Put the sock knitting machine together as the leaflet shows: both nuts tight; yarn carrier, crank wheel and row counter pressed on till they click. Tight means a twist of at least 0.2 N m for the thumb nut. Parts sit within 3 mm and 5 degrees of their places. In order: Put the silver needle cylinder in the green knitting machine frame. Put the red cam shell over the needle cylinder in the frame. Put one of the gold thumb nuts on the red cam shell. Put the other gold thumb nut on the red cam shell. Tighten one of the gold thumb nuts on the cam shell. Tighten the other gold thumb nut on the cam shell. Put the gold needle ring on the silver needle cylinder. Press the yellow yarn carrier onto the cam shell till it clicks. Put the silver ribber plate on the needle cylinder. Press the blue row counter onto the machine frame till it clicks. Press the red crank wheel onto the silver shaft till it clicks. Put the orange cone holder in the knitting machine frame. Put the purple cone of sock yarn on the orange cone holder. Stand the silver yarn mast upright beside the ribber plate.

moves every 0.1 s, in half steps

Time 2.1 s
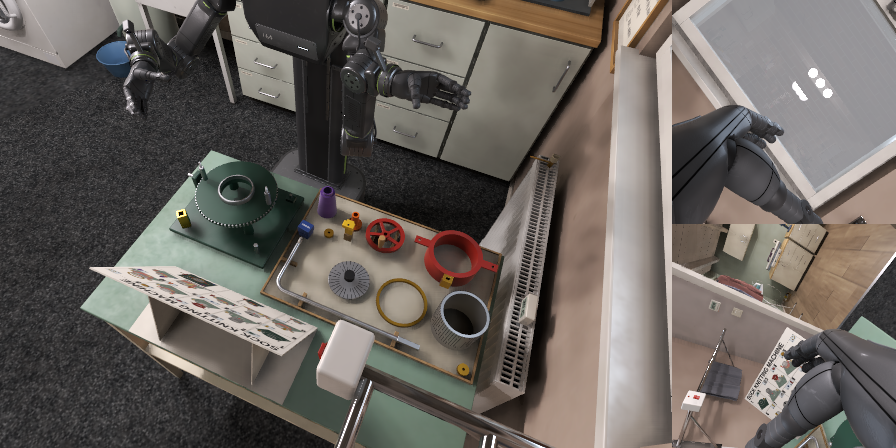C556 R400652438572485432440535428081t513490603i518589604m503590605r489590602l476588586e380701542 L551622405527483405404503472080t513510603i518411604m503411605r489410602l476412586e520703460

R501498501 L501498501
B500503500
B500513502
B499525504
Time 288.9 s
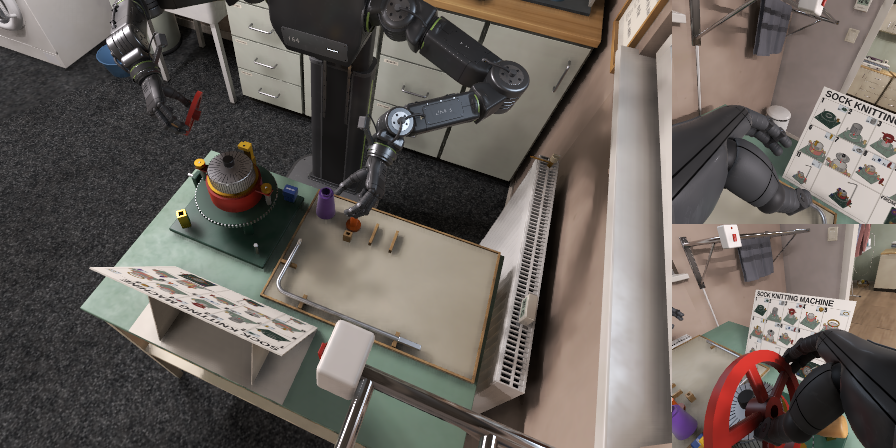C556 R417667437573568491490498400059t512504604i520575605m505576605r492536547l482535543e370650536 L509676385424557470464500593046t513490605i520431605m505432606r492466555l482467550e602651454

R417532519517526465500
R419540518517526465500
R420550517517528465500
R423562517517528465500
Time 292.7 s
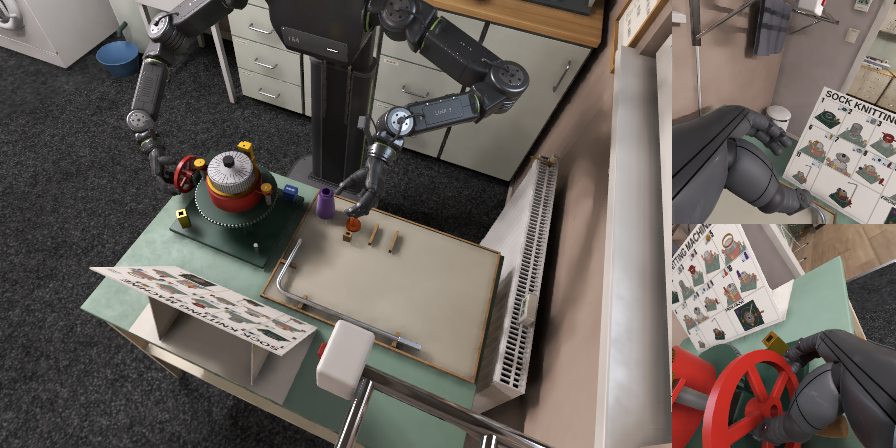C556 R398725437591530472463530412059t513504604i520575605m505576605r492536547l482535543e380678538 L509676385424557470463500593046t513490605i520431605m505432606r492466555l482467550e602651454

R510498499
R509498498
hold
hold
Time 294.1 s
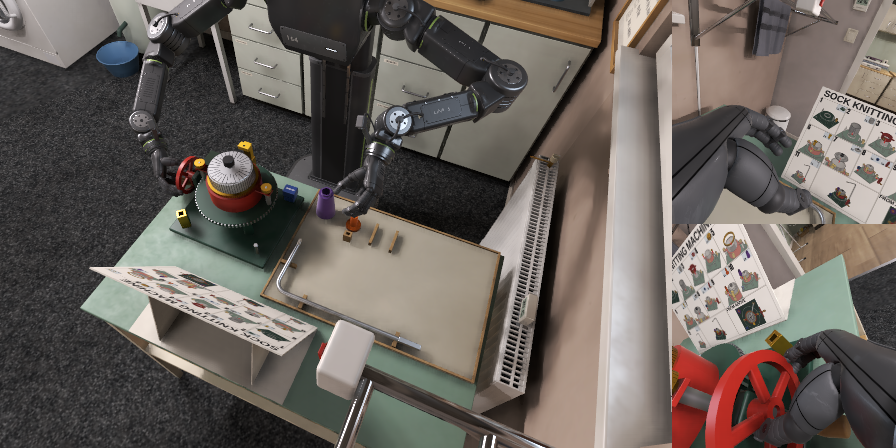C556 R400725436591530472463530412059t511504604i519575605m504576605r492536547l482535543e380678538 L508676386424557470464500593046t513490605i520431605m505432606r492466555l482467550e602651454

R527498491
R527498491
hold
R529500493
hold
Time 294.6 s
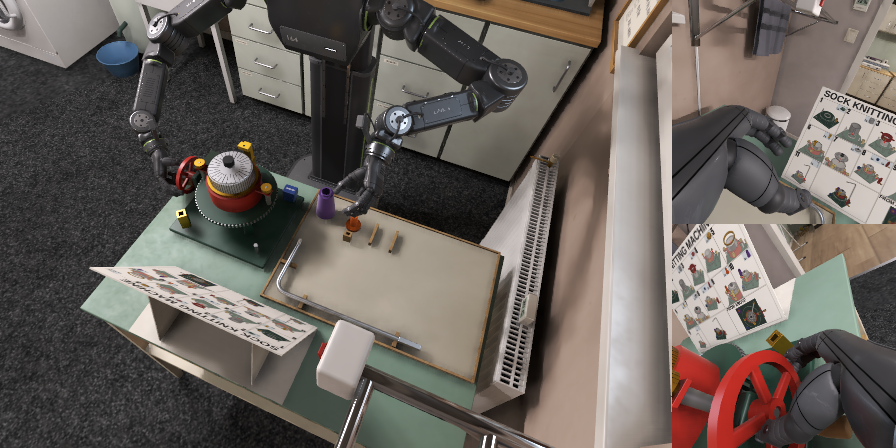C556 R400725436591530472463531412059t510503604i519575605m505576605r492536547l482535543e380677537 L508676386424557470464500593046t513490605i520431605m505432606r492466555l482467550e602651454

hold
R516500496
R507500502
R500500503
R496500504
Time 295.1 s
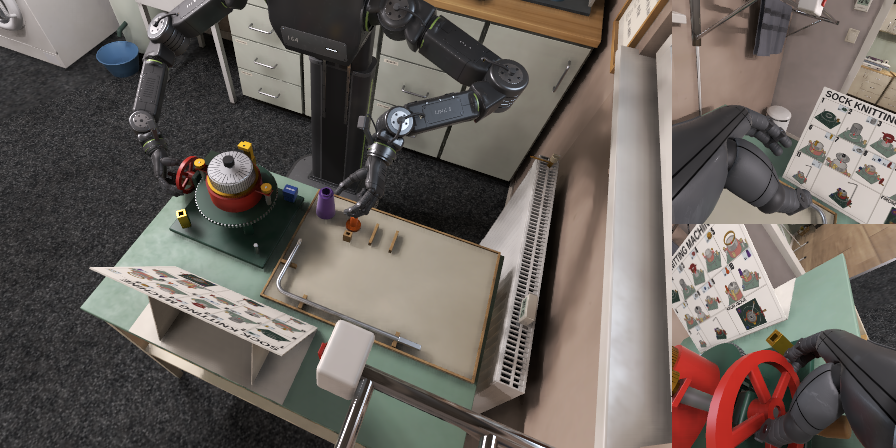C556 R400725436591530472463531412059t511504604i520575605m505576605r492536547l482535543e380678537 L509676385424557470463500593046t513490605i520431605m505432606r492466555l482467550e602651454

R496498504
hold
hold
R499500501t502527497i499487500m500487498
Rt500509500i500496500m500495500
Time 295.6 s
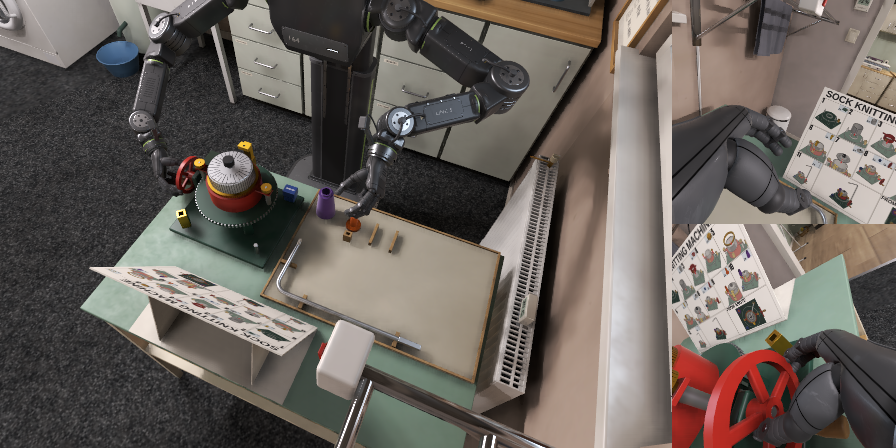C556 R399725437591530472463530412059t512504604i520575605m506576605r492536547l482535543e381678538 L509676385424557470463500593046t513490605i520431605m505432606r492466555l482467550e602651454

Rt500499500i500501500m500501500
Ri500501500
Rt499499500i500502500m500502500
Rt499499500i500502500m500502500
Rt500494500i500505500m500505500r500499501l500500501
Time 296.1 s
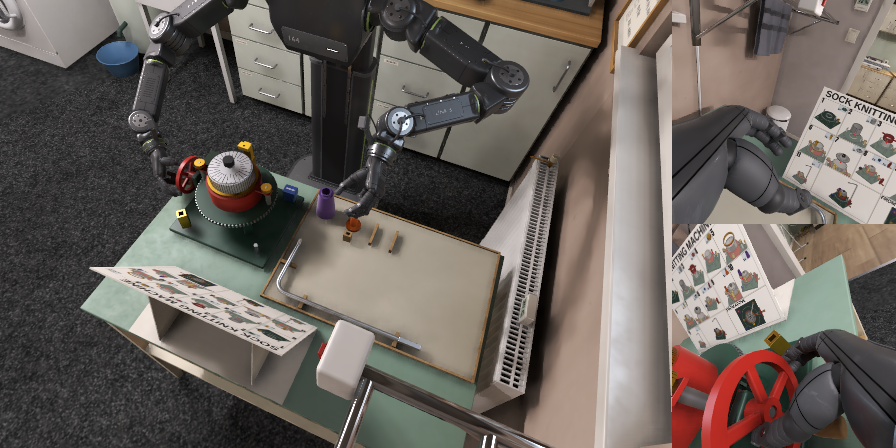C556 R399725437591530472463530412066t512500604i520578605m506578605r492536547l482535543e381678538 L509676385424557470463500593046t513490605i520431605m505432606r492466555l482467550e602651454

R500498503t500491499i500508500m500508500l500500502
Ri500505500m500505500r500498505l501498504
Rt501498500r500499503l500499503
Rr500498504
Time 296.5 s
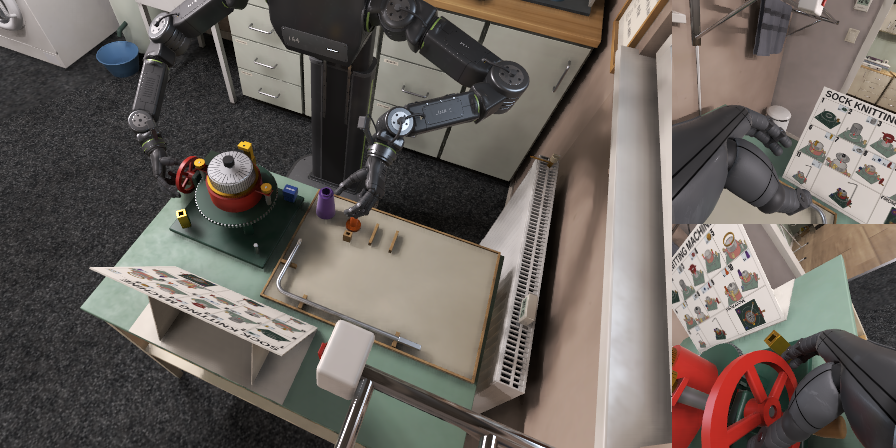C556 R399725437591530472463530412080t512492604i520584605m506585605r492534551l482534547e380678538 L509676385424557470463500593046t513490605i520431605m505432606r492466555l482467550e602651454

Rt500502501r500499504l500500501
Rr500500504l500500501
Rl501499503
R497498503
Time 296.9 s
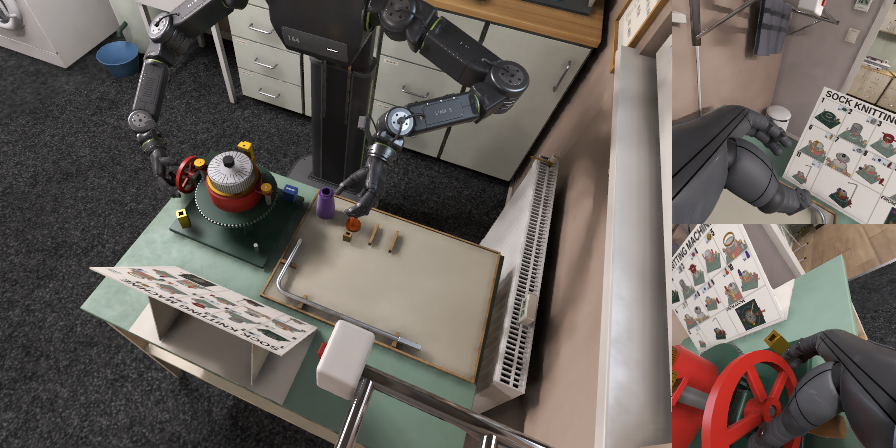C556 R399725437591530472463530412078t512494604i520584605m506585605r492534555l482533549e380678538 L509676385424557470463500593046t513490605i520431605m505432606r492466555l482467550e602651454

R480496511
R460492518
R447480522
R447468522
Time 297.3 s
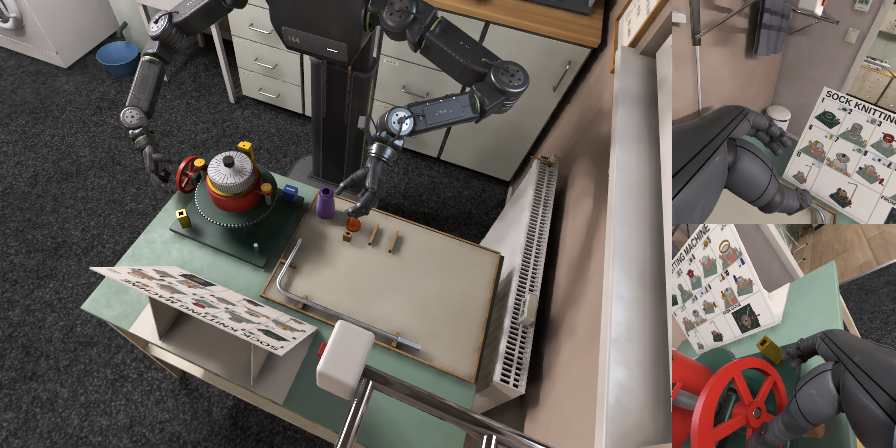C556 R394724439591530472463530412078t512494604i520584605m506585605r492534555l482533550e380677539 L509676385424557470463500593046t513490605i520431605m505432606r492466555l482467550e602651454

R463472515
hold
hold
hold
R501498501
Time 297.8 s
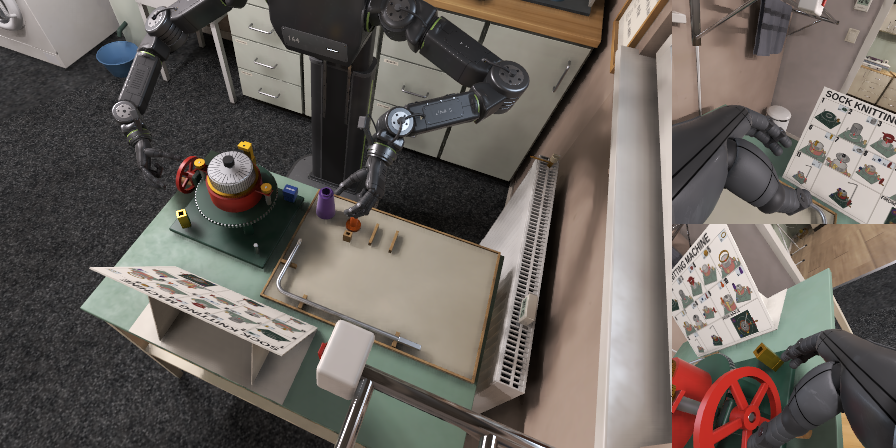C556 R389721441591530472463530412078t512494604i520584605m506585605r492534555l482533550e379675540 L509676385424557470463500593046t513490605i520431605m505432606r492466555l482467550e602651454

L503502503t500498500i500502500m500502500
L508524506502506496500t500493499i500503500m500504499
L515550513503512492500t500498500i500502500m500501500
L524574526503516489500
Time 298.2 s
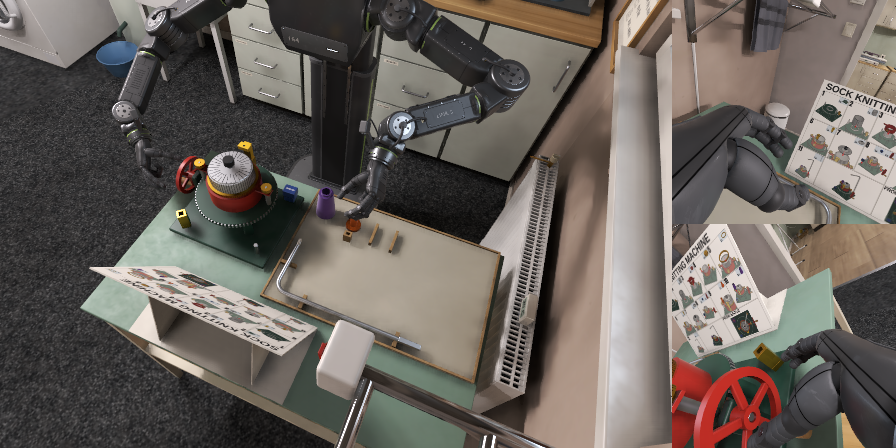C556 R389721441591530472463530412078t512494604i520584605m506585605r492534555l482533550e379675540 L510680386424559473466500594039t513486604i520434605m505434605r492466555l482467550e603651455

L534588540503518486500m500499500
L539594554503518486500t500501500
L540594561503518486500
L538592568505516487500
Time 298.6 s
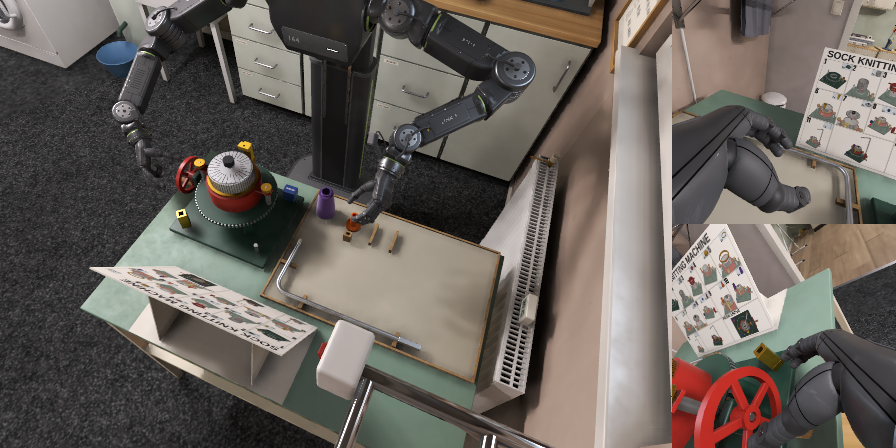C556 R389721441591530472463530412078t512494604i520584605m506585605r492534555l482533550e379675540 L517698395427566482477501597041t513488605i520434605m505433605r492466555l482467550e607649460

L537590572503516489500
L535586574503514489500
L531582572503514492500
L524574567503510492500
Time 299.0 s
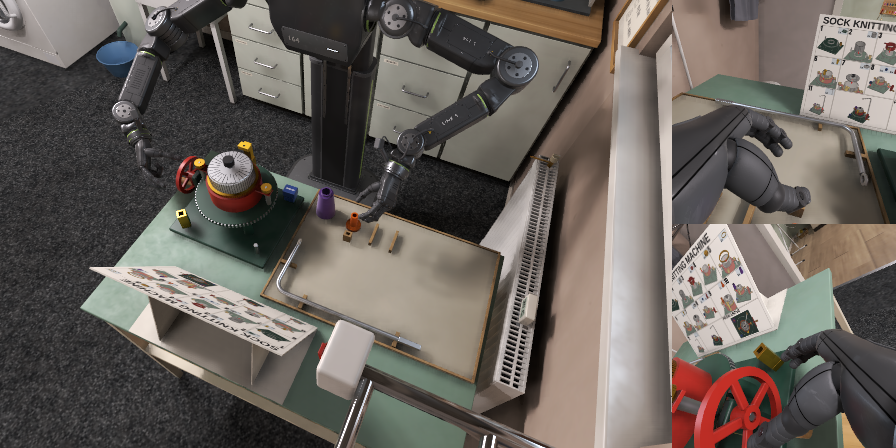C556 R389721441591530472463530412078t512494604i520584605m506585605r492534555l482533550e379675540 L523713408430570490486500599042t513488605i520434605m505433605r492466555l482467550e609648464

L518568557
L507560543500504497500
L499552528
L495534515
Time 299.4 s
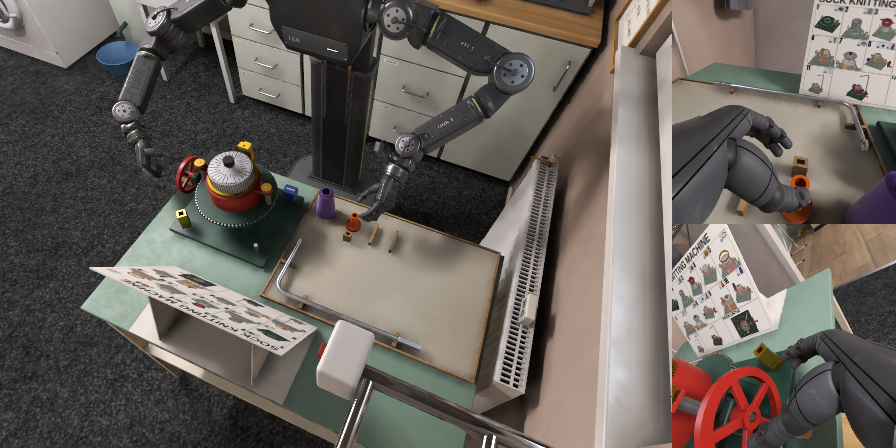C556 R389721441591530472463530412078t512494604i520584605m506585605r492534555l482533550e379675540 L524723414431572491488500599042t513488605i520434605m505433605r492466555l482467550e609651465

L498516507
hold
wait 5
L503500500
hold
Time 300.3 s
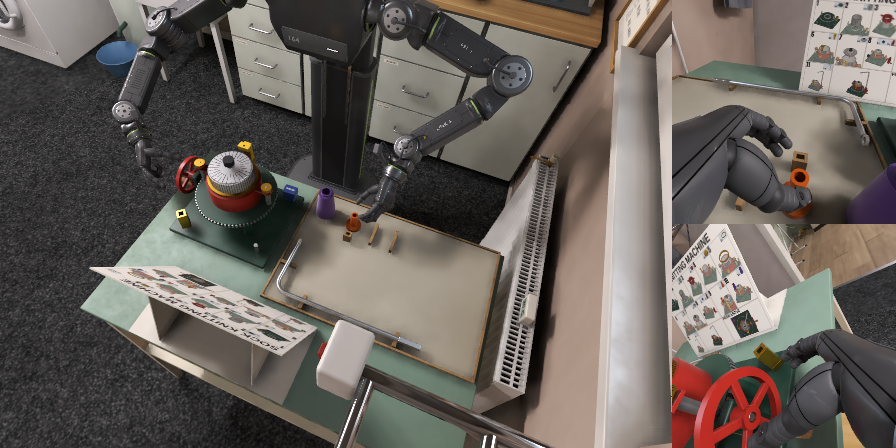C556 R389721441591530472463530412078t512494604i520584605m506585605r492534555l482533550e379675540 L523724415431572491488500599042t513488605i520434605m505433605r492466555l482467550e609652465

hold
L501498501
hold
L499500501
L496512501501500499500
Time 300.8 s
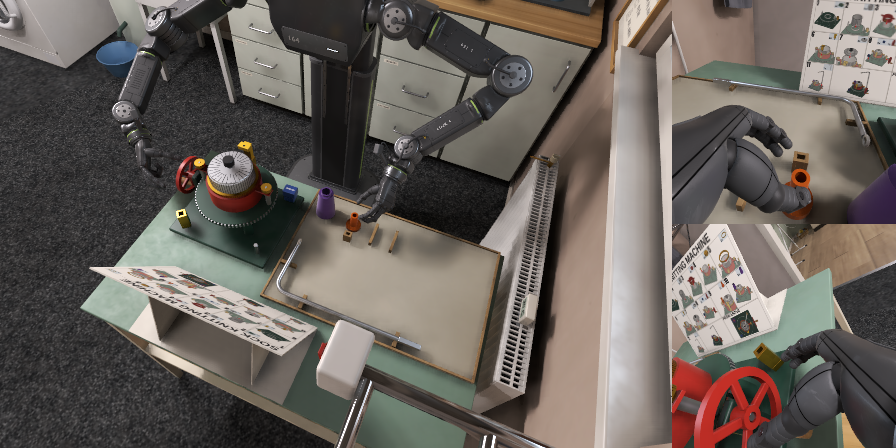C556 R389721441591530472463530412078t512494604i520584605m506585605r492534555l482533550e379675540 L524725415431572491488500599042t513488605i520434605m505433605r492466555l482467550e609652465

L491524502
L489532502
L486536502
L487532501
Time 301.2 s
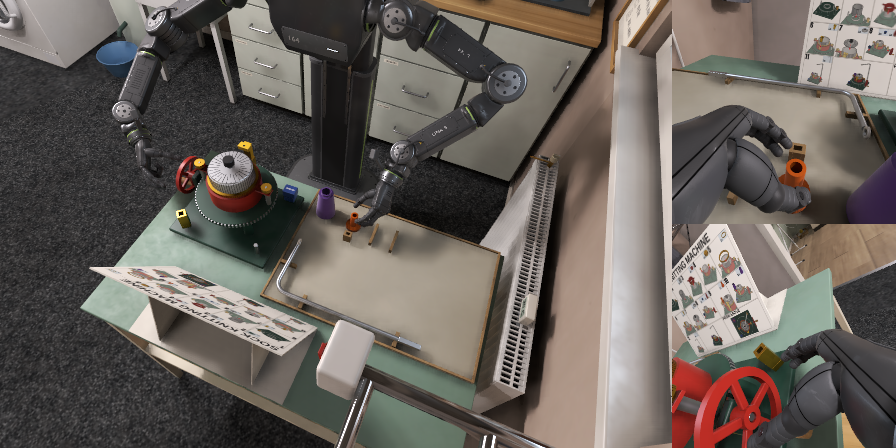C556 R389721441591530472463530412078t512494604i520584605m506585605r492534555l482533550e379675540 L521730415431572492488499599042t513488605i520434605m505433605r492466555l482467550e607657464

L490528501e486524491
L493518501
hold
hold
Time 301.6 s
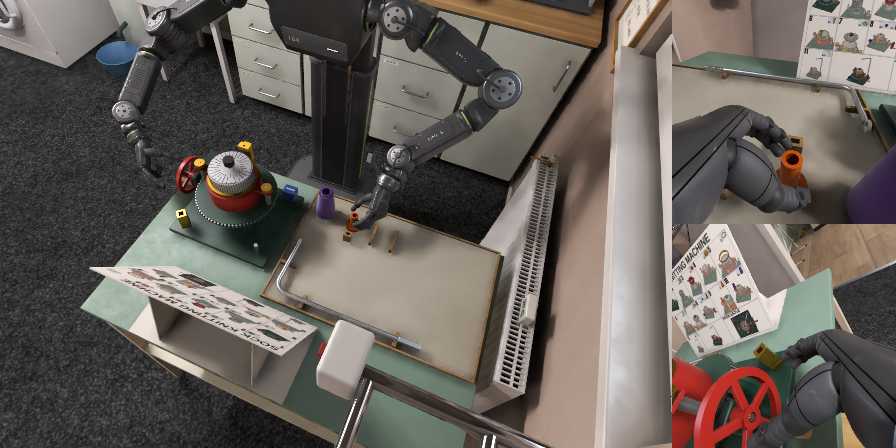C556 R389721441591530472463530412078t512494604i520584605m506585605r492534555l482533550e379675540 L520733415431572492488500599042t513488605i520434605m505433605r492466555l482467550e606660463

hold
L501498501
Lt500497500i500503500m500503500
Lt500495500i500505500m500505500
Lt500495500i500505500m500505500
Lt500495500i500505500m500505500
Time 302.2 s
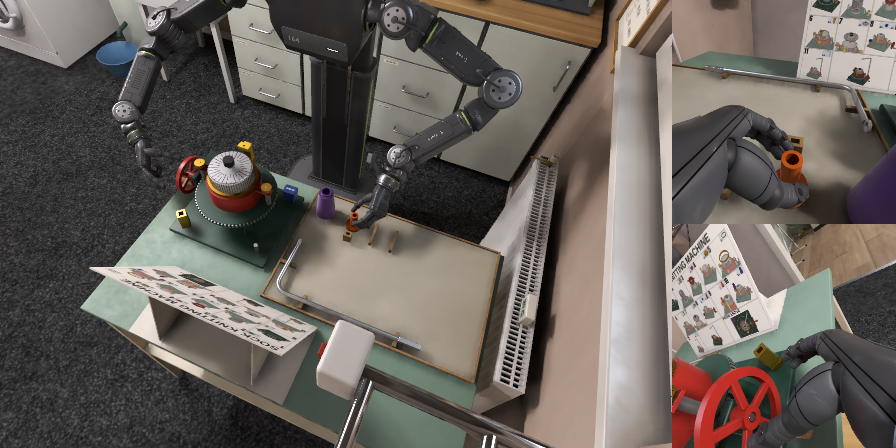C556 R389721441591530472463530412078t512494604i520584605m506585605r492534555l482533550e379675540 L520733415431572492488500599032t513483605i520439605m505438605r492466555l482467550e606660463

Lt500495500i500506500m500505500
Lt500495500i500505500m500505500
Lt500495500i500506500m500505500
Lt500495500i500506500m500505500
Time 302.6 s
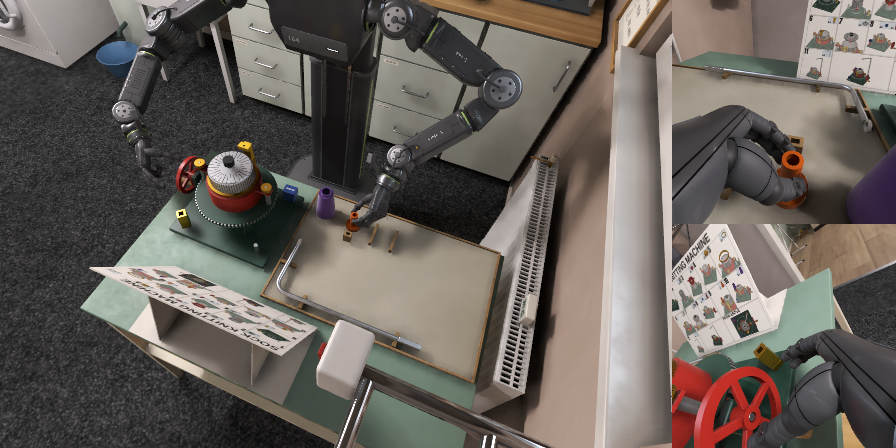C556 R389721441591530472463530412078t512494604i520584605m506585605r492534555l482533550e379675540 L520733415431572492488500599020t513478605i520445606m505445605r492466555l482467550e606660463

Lt500495500i500506500m500505500
Lt500494500m500505500
Lt500497499i500502499m500501500
Lt500491497i499505498m500503498l500500499
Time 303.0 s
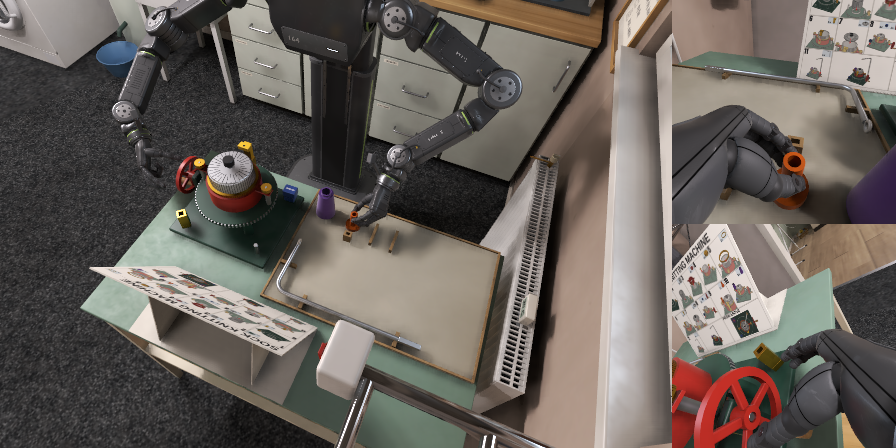C556 R389721441591530472463530412078t512494604i520584605m506585605r492534555l482533550e379675540 L520733415431572492488500599016t513476605i520447606m505447606r492466555l482467550e606660463

Lt501484495i499509497m500506497r500500497l500500498
Lt502480493i498510497m500508496l501500498
Ll501500498
Li498510497m499509497r500500498l501500498
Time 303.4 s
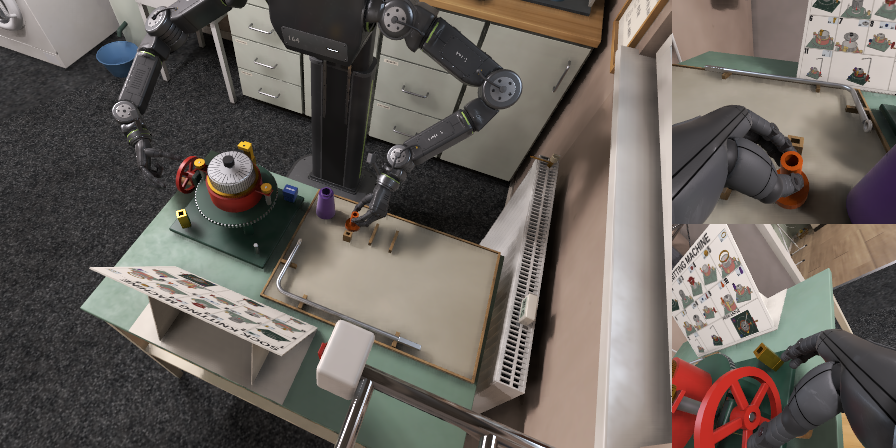C556 R389721441591530472463530412078t512494604i520584605m506585605r492534555l482533550e379675540 L520733415431572492488500599014t513474604i520448606m505447605r492466552l482467548e606660463

Lr500500498
Li499511496r500500498l500500498
hold
Lm500509496r500500498l500500498
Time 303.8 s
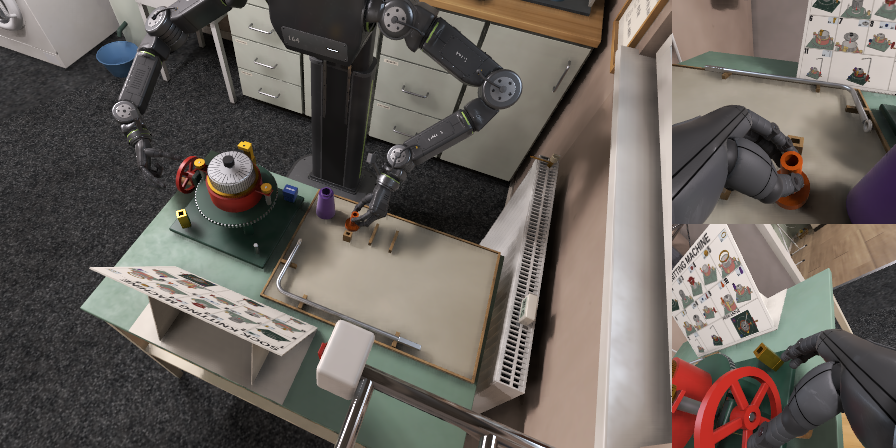C556 R389721441591530472463530412078t512494604i520584605m506585605r492534555l482533550e379675540 L520733415431572492488500599013t513474604i521449605m504448605r492466550l482467545e606660463

hold
hold
L500478500r500499498l500499499
L496456498
L481428485
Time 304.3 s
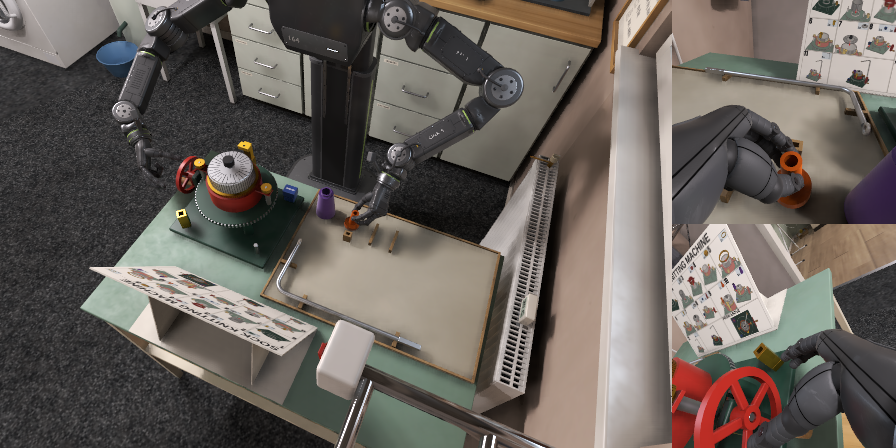C556 R389721441591530472463530412078t512494604i520584605m506585605r492534555l482533550e379675540 L520730414431572492488499599013t513474604i521449605m505448605r492465548l482466544e606659463

L461414473500502500500
L435414456500506500500
L414422446500510500500
L396436438499512501500r500499499l500499499
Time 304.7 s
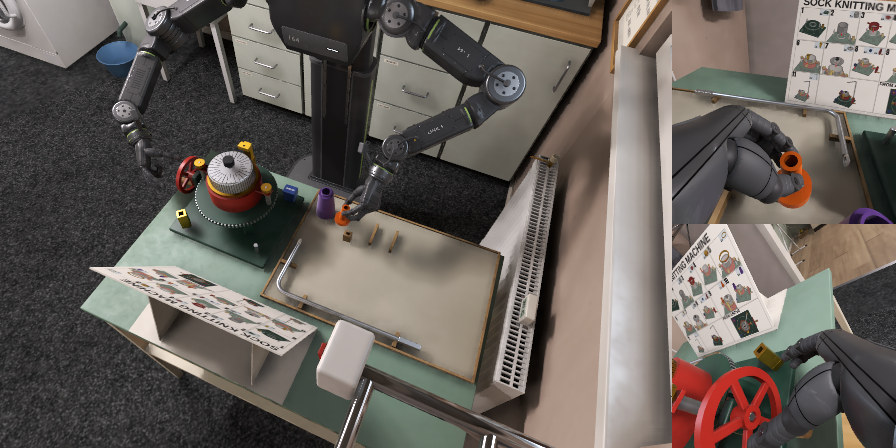C556 R389721441591530472463530412078t512494604i520584605m506585605r492534555l482533550e379675540 L513718409431572493489499599013t513474604i521449605m505448605r492465548l482466544e604657459

L385448437499514501500
L379460440499514501500e414536424
L375468444500514500500e403532424
L373476448500516500500e394526426
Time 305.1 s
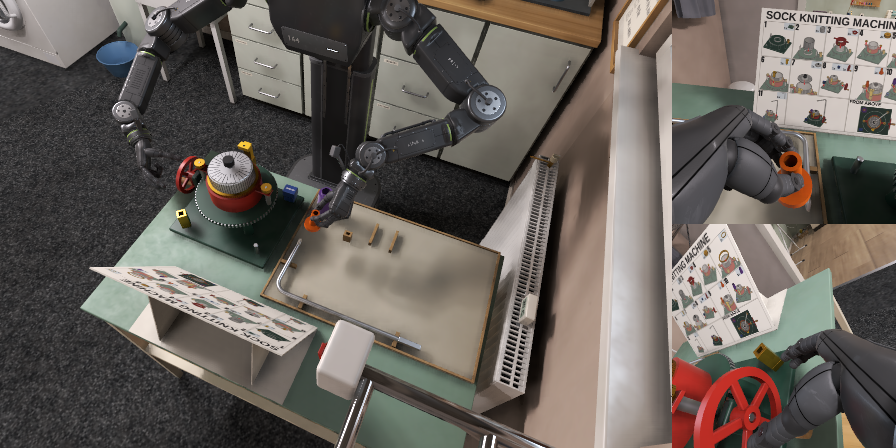C556 R389721441591530472463530412078t512494604i520584605m506585605r492534555l482533550e379675540 L490709397431572500499500600013t513474604i521449605m505448605r492464547l482465543e590664447

L369486452500516500500e388526435
L370498459499516501500e383522442
L372508468499516501500
L388524481499514501500
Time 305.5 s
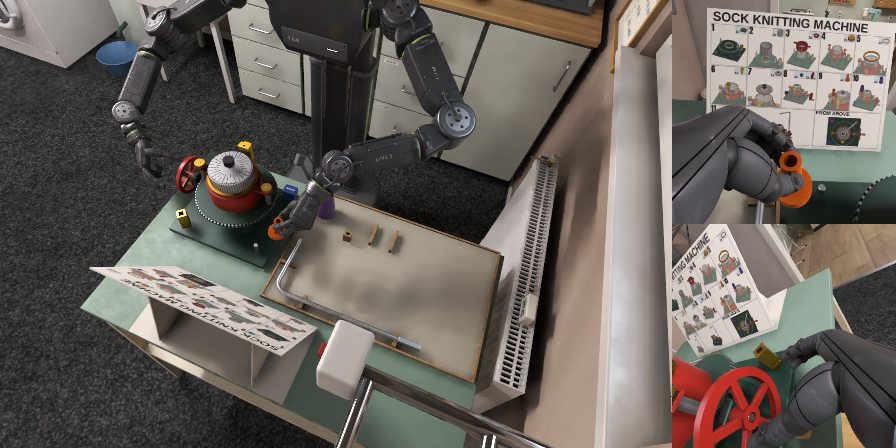C556 R389721441591530472463530412078t512494604i520584605m506585605r492534555l482533550e379675540 L468708390431572507509499600013t513474604i521449605m505448605r492464547l482465543e571668436

L408538492499510501500
L441550500
L469552504
L488538505
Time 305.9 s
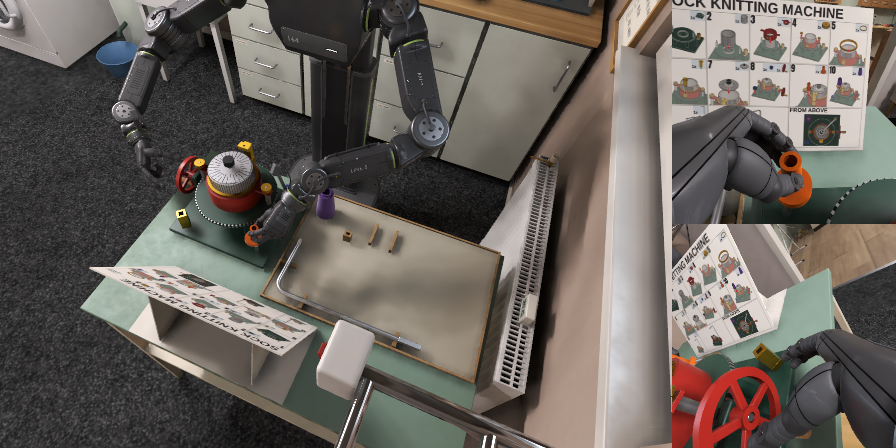C556 R389721441591530472463530412078t512494604i520584605m506585605r492534555l482533550e378675540 L455714389431572510514500599013t513474604i521449605m505448605r492464547l482465543e558673435

L498522504500500500500
hold
hold
hold
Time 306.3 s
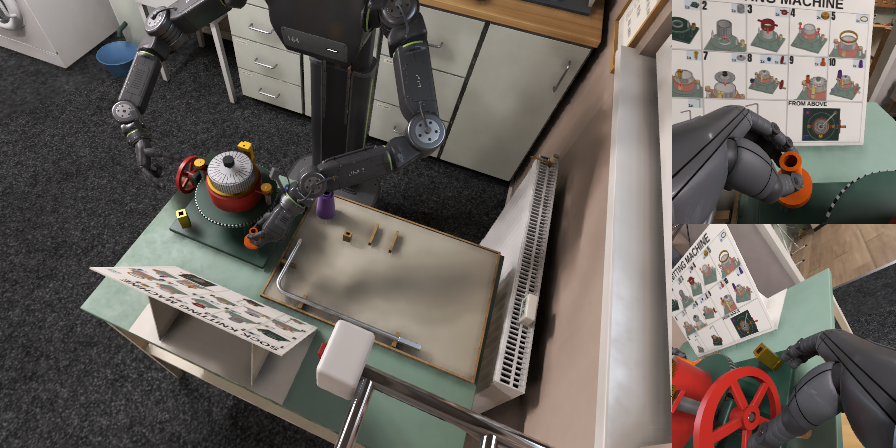C556 R389721441591530472463530412078t512494604i520584605m506585605r492534555l482533550e379675540 L454718389431572510514500599013t513474604i521449605m505448605r492464547l482465543e557674435

hold
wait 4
L503498500499500496500
L503500500499500490500
L501500501498500486500
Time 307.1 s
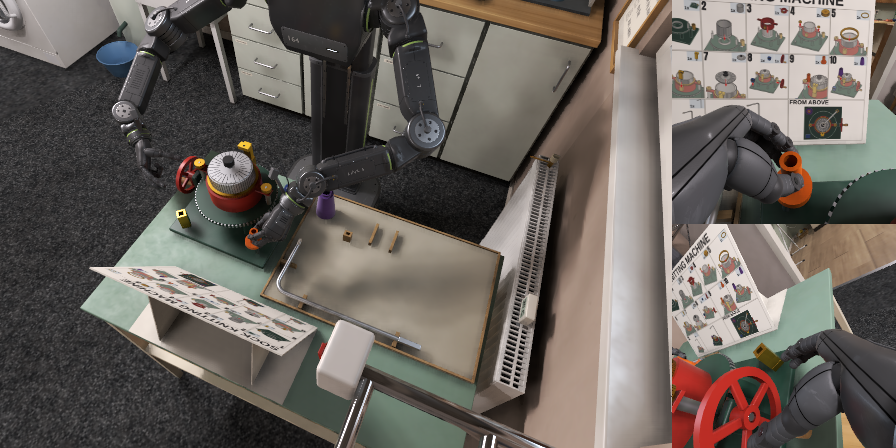C556 R389721441591530472463530412078t512494604i520584605m506585605r492534555l482533550e379675540 L454718389433574510514500599013t513474604i521449605m505448605r492464547l482465543e557674435

L500500500498500486500
L500498500496500484500
L500500500498500486500
L501498501498500486500
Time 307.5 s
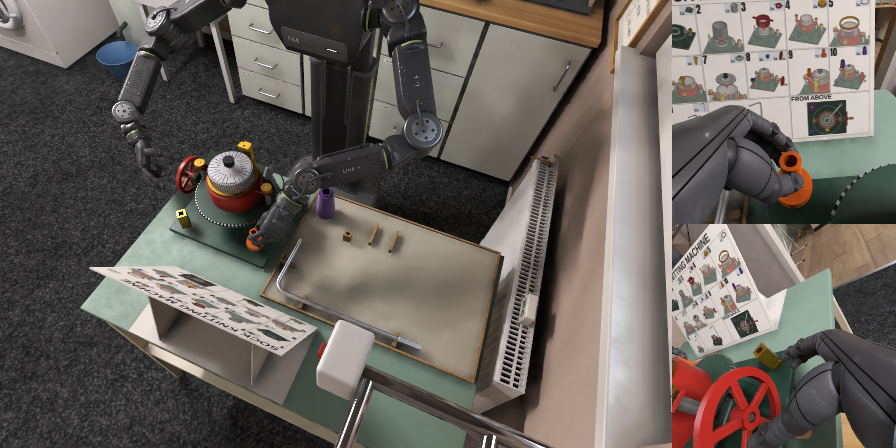C556 R389721441591530472463530412078t512494604i520584605m506585605r492534555l482533550e379675540 L454719389440580509514500599013t513474604i521449605m505448605r492464547l482465543e555672433

L501500501499500487500
hold
hold
L501498501t503482494i497511496
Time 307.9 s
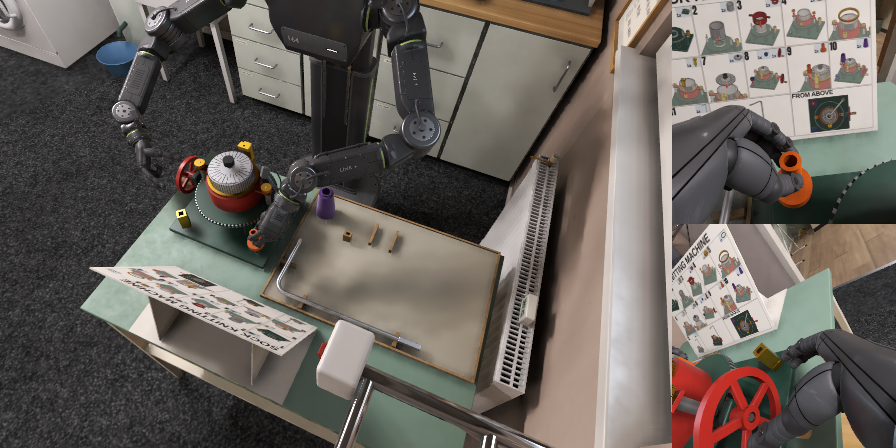C556 R389721441591530472463530412078t512494604i520584605m506585605r492534555l482533550e379675540 L454719389444582508514499599013t513474604i521449605m505448605r492464547l482465543e554671433

hold
hold
hold
hold
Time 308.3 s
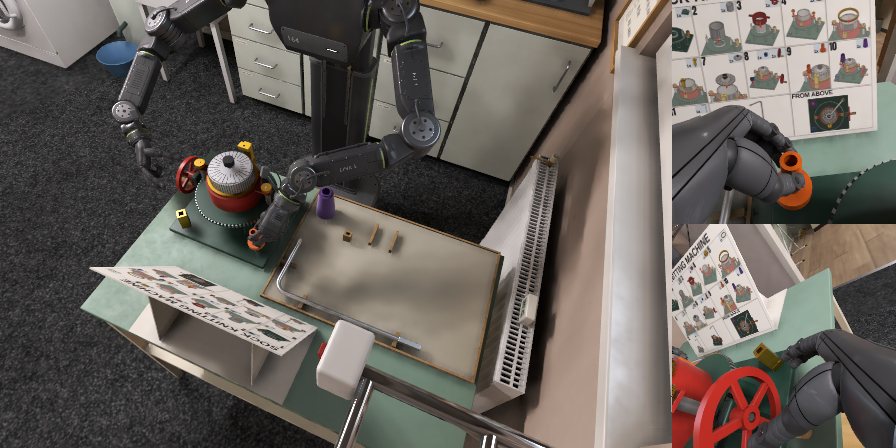C556 R389721441591530472463530412078t512494604i520584605m506585605r492534555l482533550e379675540 L454719389444583508514499599013t514474605i520449605m505448605r492464547l482465543e553671433

L501504501497500503500
L500508500497500506500t500484495i498509497m501507497
L500510500t500487496i499508498m501505498e499502501
L501508501e497500500
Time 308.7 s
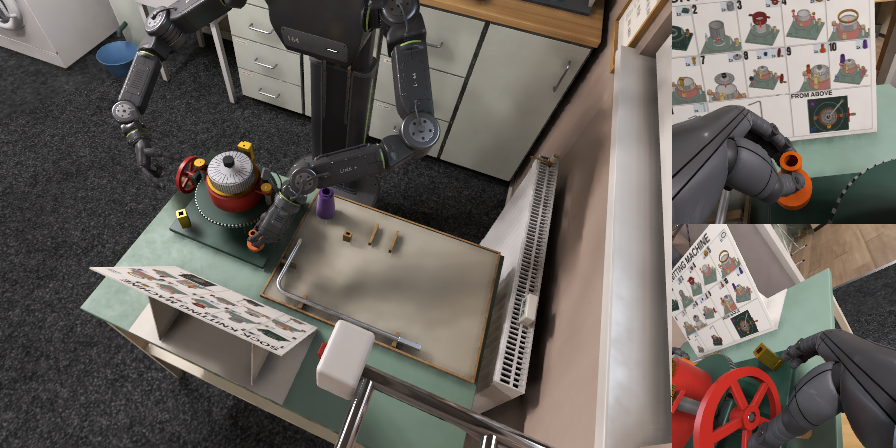C556 R389721441591530472463530412078t512494604i520584605m506585605r492534555l482533550e379675540 L454720389442581507514501599013t514475605i520449606m506448605r492464547l482465543e554672433

L501508501
L501508501i498508497
L501510501
L503510503
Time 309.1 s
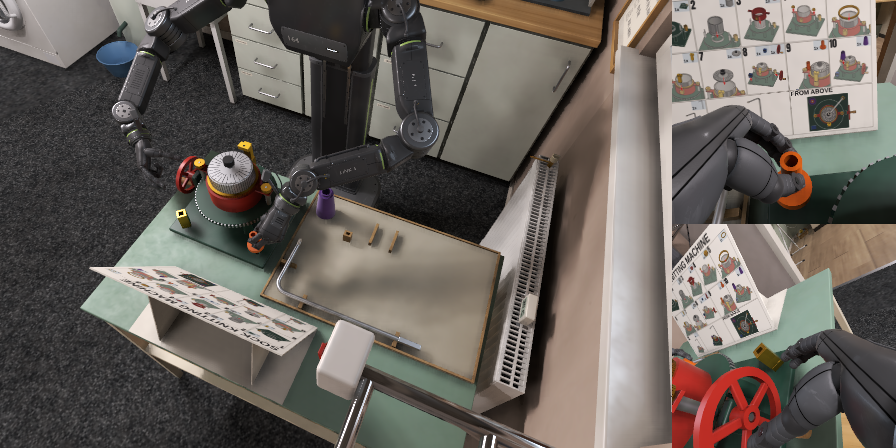C556 R389721441591530472463530412078t512494604i520584605m506585605r492534555l482533550e379675540 L454722389442581507514501599014t514475605i519449606m506448605r492464547l482465543e553672433

L504512502
L503512500
L501512501
L501512501
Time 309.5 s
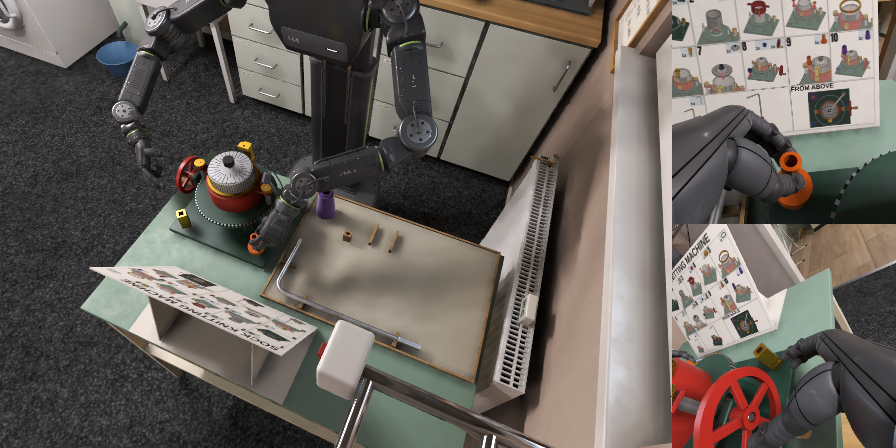C556 R389721441591530472463530412078t512494604i520584605m506585605r492534555l482533550e379675540 L454724389442581507514501599014t514475605i519449606m506448605r492464547l482465543e553673434

L501512501
L501514501
L501514501
L503514503
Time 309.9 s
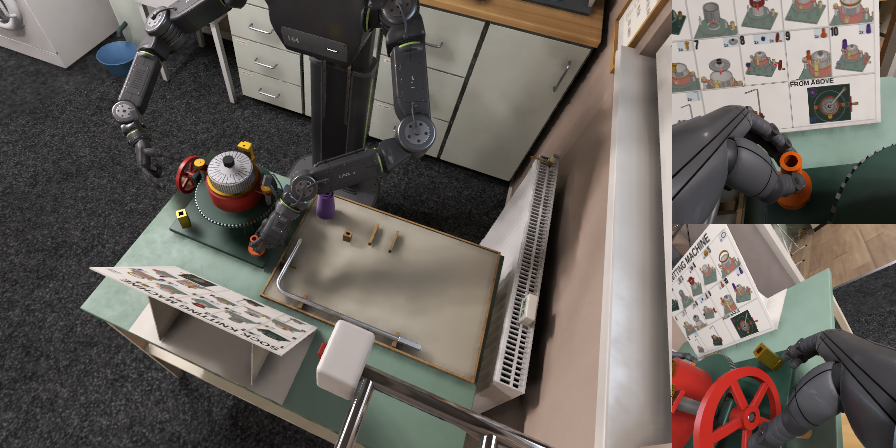C556 R389721441591530472463530412078t512494604i520584605m506585605r492534555l482533550e379675540 L454727389442581507514501599014t514475605i519449606m506448605r492464547l482465543e552675435

L504512502
L501512501t499487496i499507498
L501512501
L501512501
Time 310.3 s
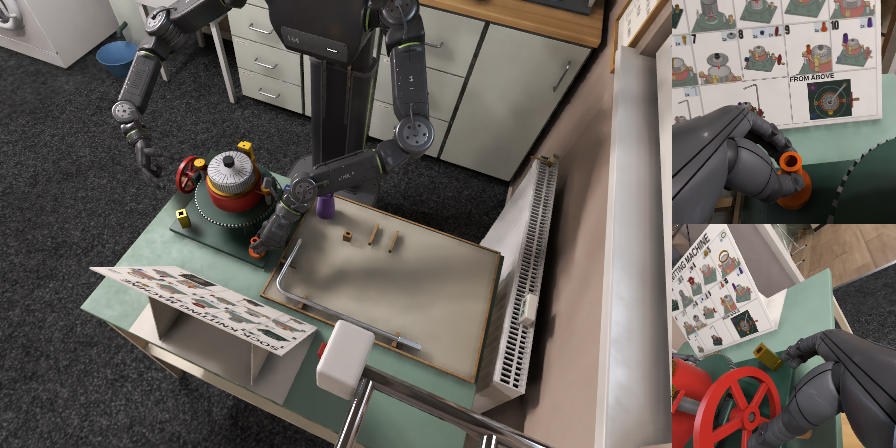C556 R389721441591530472463530412078t512494604i520584605m506585605r492534555l482533550e379675540 L454729389442581507514501599014t513475605i519449606m506448605r492464547l482465543e552676435

L503512500
L503510500
hold
hold
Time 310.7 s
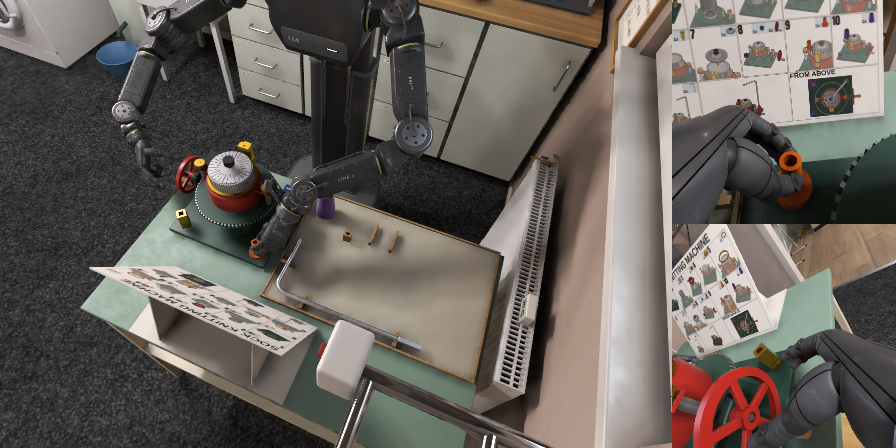C556 R389721441591530472463530412078t512494604i520584605m506585605r492534555l482533550e379675540 L454731389442581507514501599016t513476605i520448606m506447605r492464547l482465543e551677436

hold
Lt500493499i499504499m500503499
Lt499500500i500501500m500501500
Lt500501500i500499500m500499500
Lt500501500i500498500m500498500
Lt500502500i500498500m500498500
Lt500502500i500497500m500497500
Lt500508500i500491500m500492500r500500502l500501503
Lt500510500i500488500m500490500r500501503
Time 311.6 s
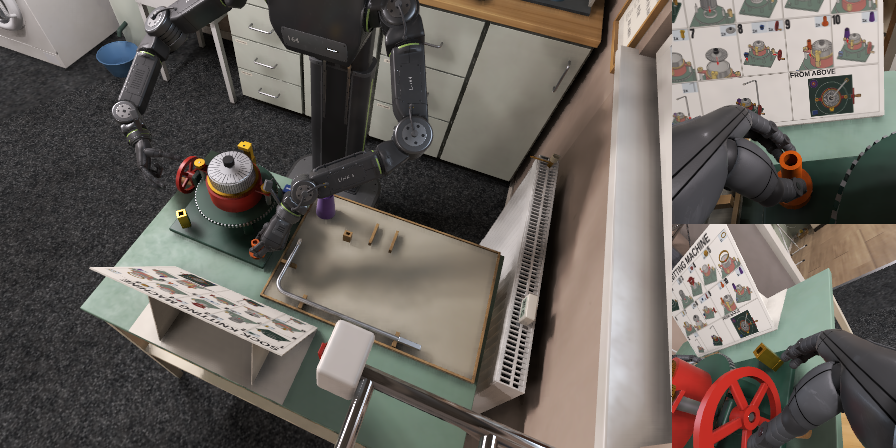C556 R389721441591530472463530412078t512494604i520584605m506585605r492534555l482533550e379675540 L454731389442581507514501599028t513481605i520441606m506441605r492464548l482466544e551677436

Lr500502506l501502505
Li500496499r500500504l500500503
Lt500501500m499498500r500500502l500500502
Lr500500502l500500501
Ll500500501
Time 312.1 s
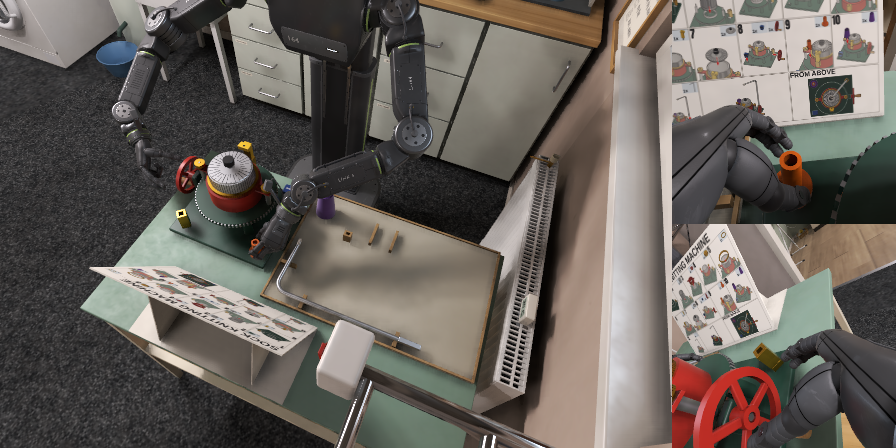C556 R389721441591530472463530412078t512494604i520584605m506585605r492534555l482533550e379675540 L454731389442581507514501599040t513487605i520434605m505434605r492466554l482466548e551677436

Ll500500501
Lr500501502l501501502
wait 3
L504492502
L510478502
L517462501
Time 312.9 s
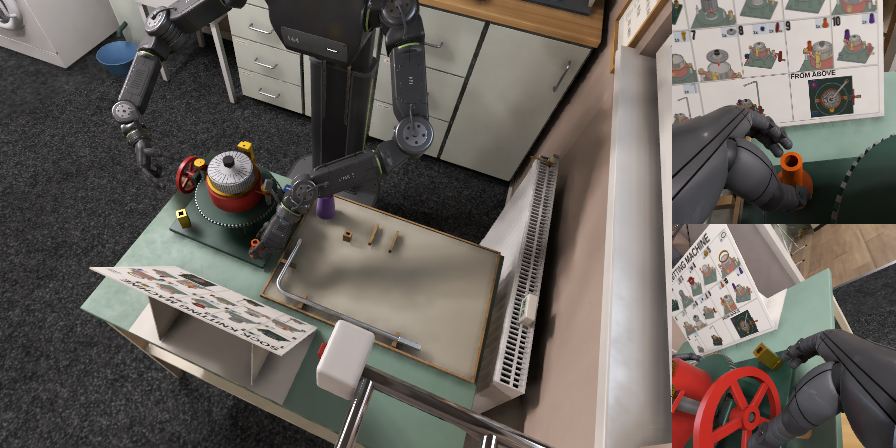C556 R389721441591530472463530412078t512494604i520584605m506585605r492534555l482533550e379675540 L454730389442581507514501599040t513487605i520434605m505434605r492467555l483468550e552676436

L523448501e527470488
L524442500e529466487
L523442498e526466487
L516456499e519476491
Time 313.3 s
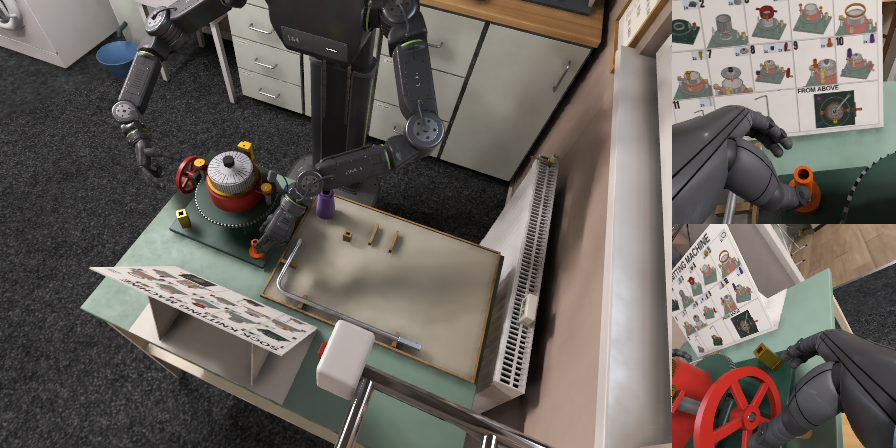C556 R389721441591530472463530412078t512494604i520584605m506585605r492534555l482533550e379675540 L458721389442581507514501599040t513487605i520434605m505434605r492467555l483468550e557671434

L510474499
hold
hold
L501498501
hold
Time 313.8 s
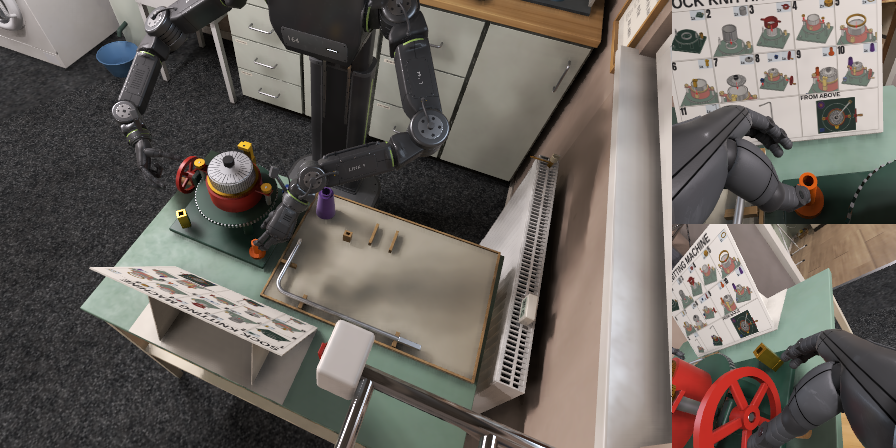C556 R389721441591530472463530412078t512494604i520584605m506585605r492534555l482533550e379675540 L459718388442581507514501599040t513487605i520434605m505434605r492467555l483468550e558670433

L515494511500500503500t500505500i500495500m500495500
L537490528500500506500t500511500i500489500m500489500
L565482546501500510500t500514500i500486500m500486500
L587476562501500516500
